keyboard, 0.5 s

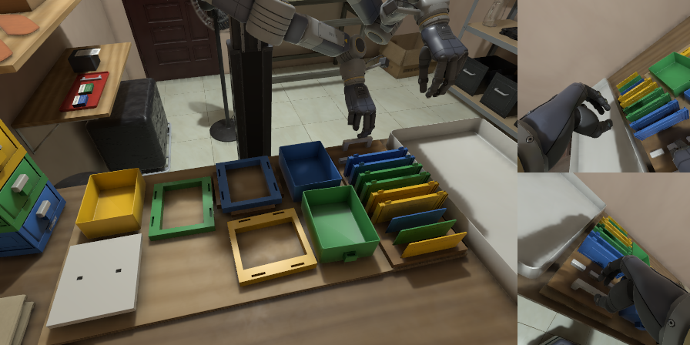R 299 530 712, 2 100 -8, 19 -9 -98, 26, tips 15 26 125, 24 68 125, 6 67 125, -10 40 66, -22 39 60. L 398 346 621, 4 98 -17, -19 18 97, 16, tips 15 -31 125, 24 -62 125, 6 -62 125, -10 -40 66, -22 -39 60. Base. Camera 627, -2 70 71, 100 2 0

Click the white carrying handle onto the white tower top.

R> d2 f27 x1
